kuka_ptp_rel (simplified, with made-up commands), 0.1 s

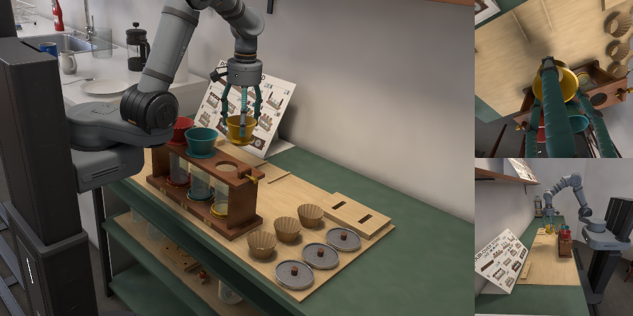R joints 64 -70 20 105 -17 65 -31, 470 -98 1005, 0 1 -100, 35 -94 -1, 91. Torso joints 768. Base. Camera -359 -934 1500, 62 63 -46, 73 -68 5

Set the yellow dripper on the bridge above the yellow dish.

PTP_REL {A1 0.19, A2 0.67, A3 -3.20, A4 -0.36, A5 -1.48, A6 4.35, A7 -2.90}
GRIP(82.7)
